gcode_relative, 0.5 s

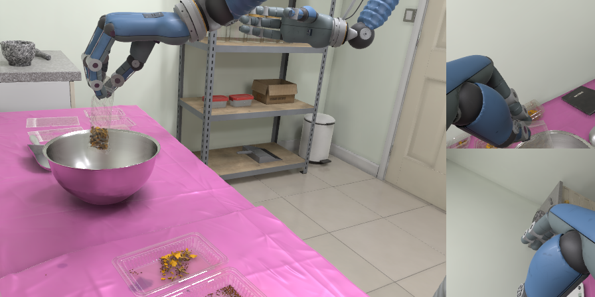R 751 -324 437, 60 79 10, 80 -60 -7, 154, tips 26 -17 196, 37 167 199, 7 168 200, -22 168 194. L 1012 142 273, 44 14 -89, -67 -60 -43, 0, tips 26 -61 200, 38 -83 200, 7 -79 199, -22 -81 194. Camera 527 892 466, 24 -90 -36, -96 -28 8

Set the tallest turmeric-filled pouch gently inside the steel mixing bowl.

T2 G91 G1 X-1.6 Y1.1 Z-20.5
